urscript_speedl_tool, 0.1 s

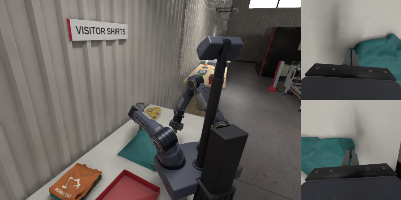R 241 808 1175, -6 100 5, 82 8 -57, 5. L -57 848 1323, 5 100 -1, 96 -5 -29, 2. Base. Camera 889, 2 39 92, 100 -4 0

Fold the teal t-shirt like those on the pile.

speedl(in_tool([0.011, 0.055, -0.007, 0.20, 0.02, 0.25]), a=5) # right
rq_move(240) # right
speedl(in_tool([0.004, -0.022, -0.020, -0.09, -0.02, -0.14]), a=5) # left
rq_move(255) # left
set_base([0.000, 0.000, 0.00])
